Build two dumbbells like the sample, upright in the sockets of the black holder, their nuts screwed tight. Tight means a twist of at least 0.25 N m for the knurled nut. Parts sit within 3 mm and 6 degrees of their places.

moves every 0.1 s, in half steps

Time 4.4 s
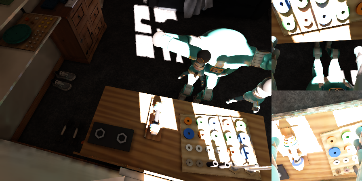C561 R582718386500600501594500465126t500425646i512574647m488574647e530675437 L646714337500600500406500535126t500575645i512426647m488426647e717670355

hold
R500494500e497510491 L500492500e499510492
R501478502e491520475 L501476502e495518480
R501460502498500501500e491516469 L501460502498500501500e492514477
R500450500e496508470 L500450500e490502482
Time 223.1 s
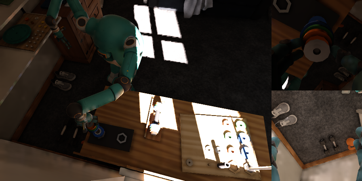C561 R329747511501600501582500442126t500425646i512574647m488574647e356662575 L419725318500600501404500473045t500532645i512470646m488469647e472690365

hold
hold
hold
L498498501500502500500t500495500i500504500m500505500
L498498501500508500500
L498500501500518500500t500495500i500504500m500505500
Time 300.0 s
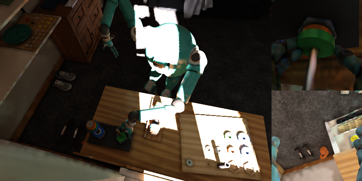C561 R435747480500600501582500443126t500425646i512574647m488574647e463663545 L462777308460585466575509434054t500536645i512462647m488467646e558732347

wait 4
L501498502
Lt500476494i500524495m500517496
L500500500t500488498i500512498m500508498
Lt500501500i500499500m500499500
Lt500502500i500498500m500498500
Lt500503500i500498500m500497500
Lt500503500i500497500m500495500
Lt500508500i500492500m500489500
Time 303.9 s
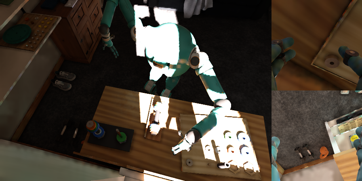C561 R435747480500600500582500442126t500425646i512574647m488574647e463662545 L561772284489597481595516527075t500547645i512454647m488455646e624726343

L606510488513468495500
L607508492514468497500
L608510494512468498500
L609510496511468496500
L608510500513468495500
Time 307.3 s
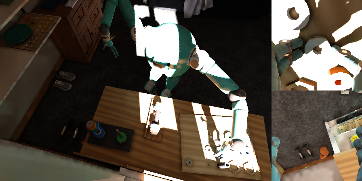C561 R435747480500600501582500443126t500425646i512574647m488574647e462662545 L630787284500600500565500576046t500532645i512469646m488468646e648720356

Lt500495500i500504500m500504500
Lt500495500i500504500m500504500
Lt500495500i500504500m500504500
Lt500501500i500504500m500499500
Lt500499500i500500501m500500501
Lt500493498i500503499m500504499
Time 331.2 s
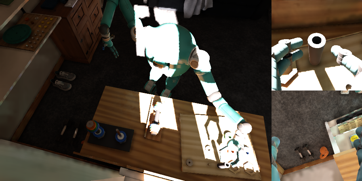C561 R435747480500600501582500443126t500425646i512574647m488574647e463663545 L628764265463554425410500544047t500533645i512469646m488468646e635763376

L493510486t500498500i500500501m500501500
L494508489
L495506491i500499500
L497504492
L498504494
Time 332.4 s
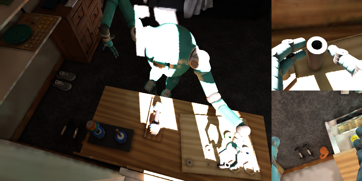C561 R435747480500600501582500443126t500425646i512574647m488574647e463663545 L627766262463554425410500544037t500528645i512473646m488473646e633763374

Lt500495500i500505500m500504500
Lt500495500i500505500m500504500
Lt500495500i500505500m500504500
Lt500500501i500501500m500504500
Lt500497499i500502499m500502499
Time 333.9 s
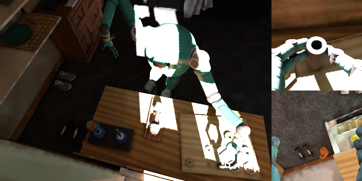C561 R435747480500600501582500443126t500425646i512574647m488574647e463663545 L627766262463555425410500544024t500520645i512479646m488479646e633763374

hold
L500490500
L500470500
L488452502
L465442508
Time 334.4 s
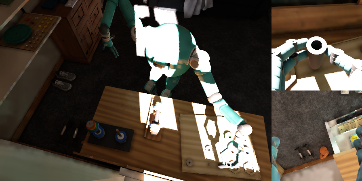C561 R435747480500600501582500443126t500425646i512574647m488574647e463663545 L625759262463555425410500544024t500520645i512479646m488479646e634761373

L439440515500502500500
L420446519500504500500e478504486
L408456522500508500500e471506485
L404462523502510499500
L404464523502510499500
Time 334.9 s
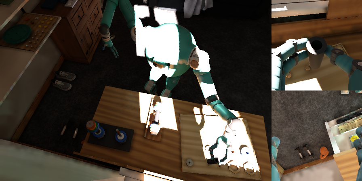C561 R435747480500600501582500443126t500425646i512574647m488574647e463663545 L602746268459555427413500549024t500520645i512479646m488479646e628762369

L402464524500510500500
L402464524500512500500
L403464525500512500500
L405464525500512500500
L404464523501512502500
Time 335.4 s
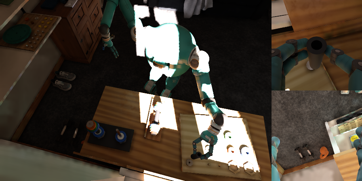C561 R435747480500600501582500443126t500425646i512574647m488574647e463663545 L575736275452555432418501558024t500520645i512479646m488479646e620761363

L404464523501512502500
L402464524500510500500
L402464524500510500500
L403464525500512500500
L403464525500512500500
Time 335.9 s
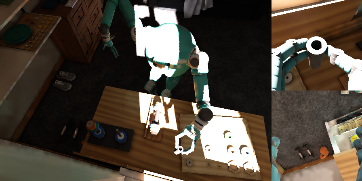C561 R435747480500600501582500443126t500425646i512574647m488574647e463663545 L548726282446555437425501566024t500520645i512479646m488479646e608756354

L404464523500512500500
L404464523502512499500
L403464525501512502500
L405464525500510500500
L403466525500510500500
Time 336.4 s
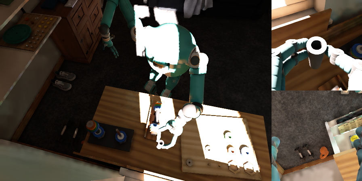C561 R435747480500600501582500443126t500425646i512574647m488574647e463663545 L521717288440556443431501573024t500520645i512479646m488479646e591748347

L402464524500512500500
L405464525500512500500
L405462525500510500500
L405466525500510500500
L403464525501510502500
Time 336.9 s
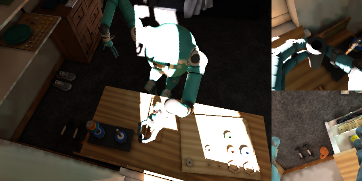C561 R435747480500600501582500443126t500425646i512574647m488574647e463663545 L495707295435557450439501579024t500520645i512479646m488479646e572738344

L403464525501510502500
L405464525498508501500
L405466525498506501500
L417470523500504500500
L440476517500502500500
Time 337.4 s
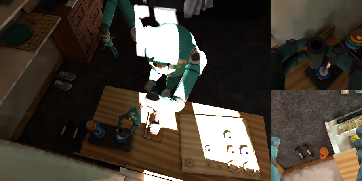C561 R435747480500600501582500443126t500425646i512574647m488574647e463663545 L472699301432557453444500583024t500520645i512479646m488479646e554725347

L463484509
hold
L498500501
hold
hold
L489496517m500512496
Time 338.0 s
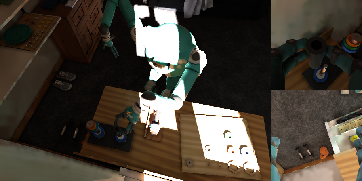C561 R435747480500600501582500443126t500425646i512574647m488574647e463663545 L467697302432556453444500583024t500520645i512479646m488479646e550722348

L478496533
L476502536
L481512526
L491520512e503510501
L497524503
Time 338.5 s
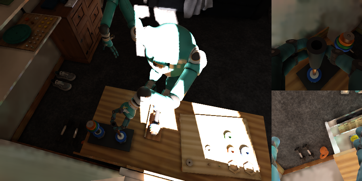C561 R435747480500600501582500443126t500425646i512574647m488574647e463663545 L462699309432556453444500583024t500520645i512479646m488479646e548724350

L500526500
L501530502
L501538502
L500550500
L500572500
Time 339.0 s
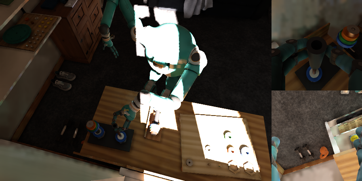C561 R435747480500600501582500443126t500425646i512574647m488574647e463663545 L462709309432556454444500583024t500520645i512479646m488479646e550731352

L500594500
L502606499
L502606499e533562520
L500604500e533556522
L500594500e527548522
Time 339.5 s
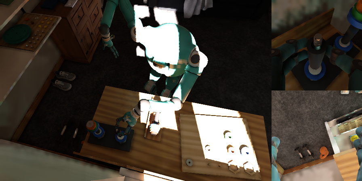C561 R435747480500600501582500443126t500425646i512574647m488574647e463663545 L462737309432556454444500583024t500520645i512479646m488479646e558748358

L500570500
L500542500
L500516500
L503506501
hold
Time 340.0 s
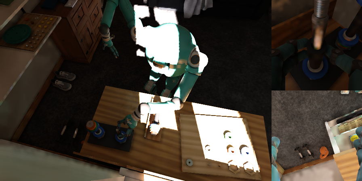C561 R435747480500600501582500443126t500425646i512574647m488574647e463663545 L462747309431556453444500583024t500520645i512479646m488479646e561754360

hold
L499504498t500490497i500509497m500509497
Lt500497499i500503499m500503499
Lt500501500i500499500m500499500
Lt500502500i500498500m500498500
Lt500503500i500497500m500497500
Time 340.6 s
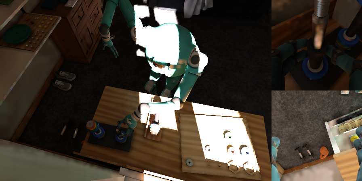C561 R435747480500600501582500443126t500425646i512574647m488574647e463663545 L462747309431556453444500583027t500522645i512478646m488478646e561754360

Lt500504500i500496500m500496500
Lt500512500i500488500m500488500
Lt500512500i500489500
hold
Li500496500
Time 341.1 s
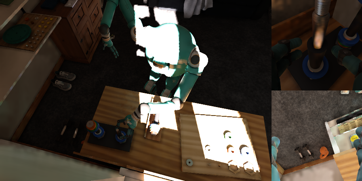C561 R435747480500600501582500443126t500425646i512574647m488574647e463663545 L462747309432556454444500583052t500535645i512466646m488466646e561754360

hold
hold
L503498503
L517488511
L534478520
L560464526502498499500
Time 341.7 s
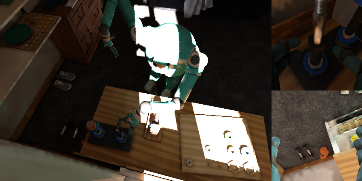C561 R435747480500600501582500443126t500425646i512574647m488574647e463663545 L466745312432556453444501583054t500536645i512465646m488465646e563755360

L581458525505496496500
L595466511508494493500e545502482
L605484497512492492500e552502480
L609500485515490488500
L608510477518486485500
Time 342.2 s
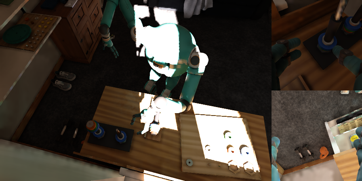C561 R435747480501600501582500443126t500425646i512574647m488574647e463663545 L492738314438564454439497579054t500536645i512465646m488465646e575757357

L605508474520486485500
L608508475520486485500e550488480
L608506475520486485500e572474469
L607506473520484485500e594460461
L606502471518484485500e603448462
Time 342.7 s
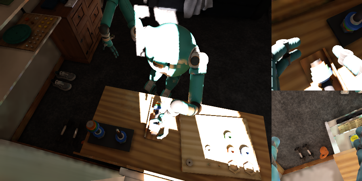C561 R435747480500600500582500442126t500425646i512574647m488574647e462663545 L521741307454579459428493569054t500536645i512465646m488465646e593752350

L607500473518486485500e608440469
L605496474521486486500e604432476
L607494473521486486500e603426485
L607500473519486487500e602424496
L605510474518486485500e600422507
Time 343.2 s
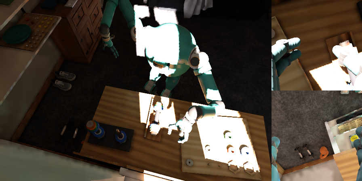C561 R435747480501600501582500443126t500425646i512574647m488574647e463663545 L551741300470590469418492557054t500536645i512465646m488465646e622733345

L603522475520486485500e588424516
L601532475521486486500e575428520
L598544476519486487500e557456523
L596548477518486485500
L591556477518486485500
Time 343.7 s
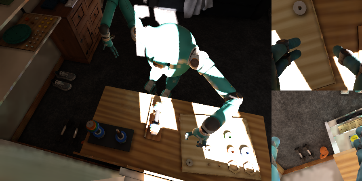C561 R435747480500600500582500443126t500425646i512574647m488574647e463663545 L576749294484597482411493545054t500536645i512465646m488465646e640719350

L588562478518484485500
L586566479518486485500
L584568479516488486500
L583568482513490489500
L579566483508492493500
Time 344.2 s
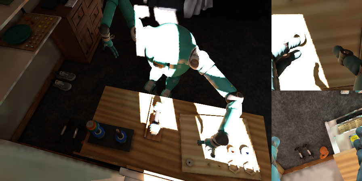C561 R435747480500600501582500443126t500425646i512574647m488574647e463663545 L603768288498600499405499532054t500536645i512465646m488465646e642721352

L565554486504496494500
L545538491501498497500
L523520494
hold
hold
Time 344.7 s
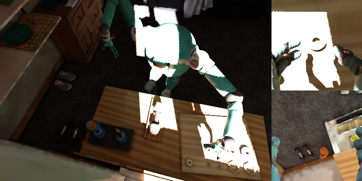C561 R435747480500600501582500443126t500425646i512574647m488574647e463663545 L614777286500600501404500529054t500536645i512465646m488465646e644723354

hold
L500510500
L503524501497500499500
L503536501
L500540500
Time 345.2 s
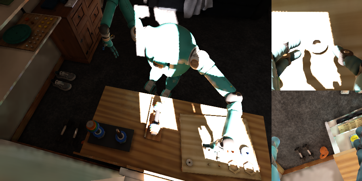C561 R435747480500600501582500443126t500425646i512574647m488574647e462663545 L614781286501600500404501529054t500536645i512465646m488465646e644725354

L500534500500502500500
L500524500
hold
hold
L500500500
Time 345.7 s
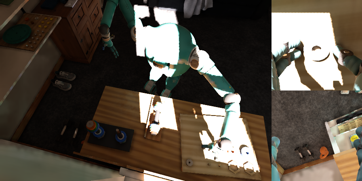C561 R435747480500600501582500443126t500425646i512574647m488574647e462663545 L614787286501600500405501530054t500536645i512465646m488465646e643728355

hold
Lt500496500i500504500m500504500
Lt500495500i500505500
Lm500504500
Lt500495500i500505500m500504500
Lt500496500i500505500m500504500
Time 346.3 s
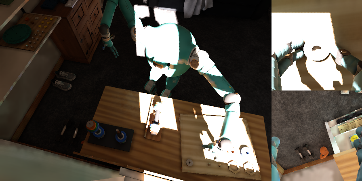C561 R435747480500600501582500443126t500425646i512574647m488574647e462663545 L614787286501600500405501530043t500530645i512471646m488470646e643728355

Lt500496500i500505500m500504500
Lt500496500i500505500m500504500
Lt500501500i500499500m500504500
Lt500495499i500503499
Lt500489497i500508498m500507498
Lt500483495i500512497m500510497
Lt500487497i500509498m500508498
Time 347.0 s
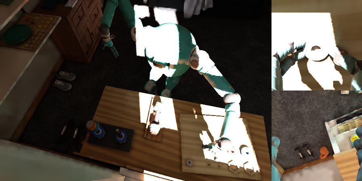C561 R435747480500600501582500443126t500425646i512574647m488574647e462663545 L614787286501600500405501530036t500527645i512474646m488473646e643728355

Lt500487497i500510498m500509498
Li500511498m500510498
Lt500487496
hold
Lt500486496i500512497
hold
L500496500m500511498
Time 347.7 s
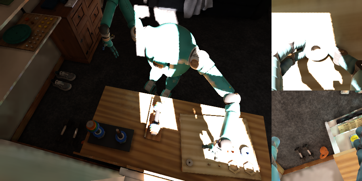C561 R435747480500600501582500443126t500425646i512574647m488574647e462663545 L614787286501600500405501530036t500527645i512474647m488473646e643728355

L500482500t500485495m500511497
L496464501
L481442500500502500500
L462422501500508500500
L440420504501516502500
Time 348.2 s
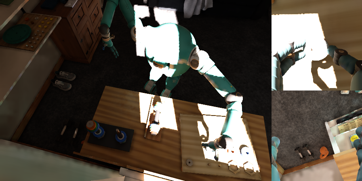C561 R435747480500600501582500443126t500425646i512574647m488574647e462663545 L608772286501600499406501534036t500527645i512474647m488473646e643723353

L426430507501520502500
L419436505500522500500e466470469
L417438506500524500500e463460466
L415436506500526500500e458456466
L415438506503526501500e455456469
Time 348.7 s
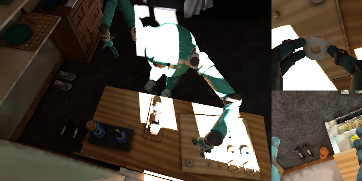C561 R435747480500600501582500443126t500425646i512574647m488574647e462663545 L586755288501600499416501554036t500527645i512474647m488473646e634714345

L415438506501524502500e448458467
L415438506500524500500e448460474
L415440506501526502500e441454472
L417438506501526502500e441450476
L417438506501524502500e438448479
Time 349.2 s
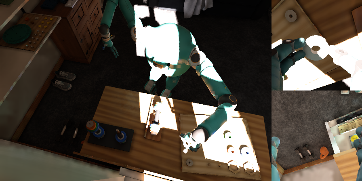C561 R435747480500600501582500443126t500425646i512574647m488574647e462663545 L563738290500600500431500573036t500527645i512474647m488473646e619702337

L415438506500524500500e433446483
L415438506500524500500e428450487
L415436506501524502500e423450491
L418438507498520501500e422450495
L422442506498516501500e422454500
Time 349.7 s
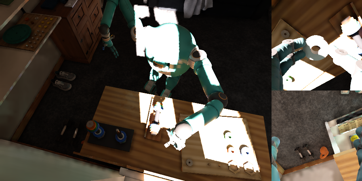C561 R435747480500600501582500443126t500425646i512574647m488574647e463663545 L540721292500600500448500585036t500527645i512474647m488473646e598688334

L436454505500510500500e434462506
L457468504500504500500e453470506
L479482501e479480505
hold
hold
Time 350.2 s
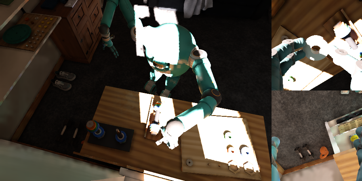C561 R435747480500600501582500443126t500425646i512574647m488574647e463663545 L532715292500600500450500587036t500527645i512474647m488473646e587681335

L500502500
hold
B501498500
B502494500
B504489500
B506484500
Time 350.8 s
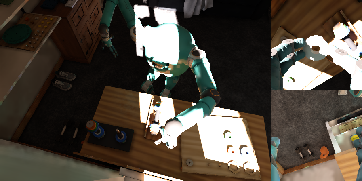C561 R433747481500600501582500443126t500425646i512574647m488574647e460663546 L530715293500600500450500587036t500527645i512474647m488473646e585681336

B507479500
B508476500
B509473500
B510470500
B511467500
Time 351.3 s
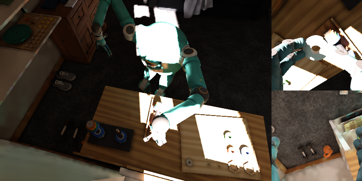C561 R421747484500600501582500443126t500425646i512574647m488574647e446663550 L518715296500600500450500587036t500527645i512474647m488473646e571681340

B512465500
B513464500
B513463500
B513463500
B513464500
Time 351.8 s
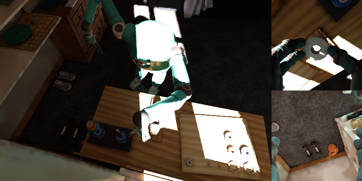C561 R399747491500600501582500443126t500425646i512574647m488574647e426663555 L495715303500600500450500587036t500527645i512474647m488473646e551681346

B513465500
B512465500
B511467500
B510470500
B509473500
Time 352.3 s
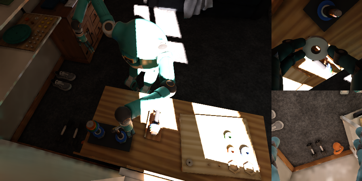C561 R380747496501600501582500443126t500425646i512574647m488574647e407663561 L476715308500600500450500587036t500527645i512474647m488473646e532681351

B508477500
B507481500
B506485500
B504489500
B502493500
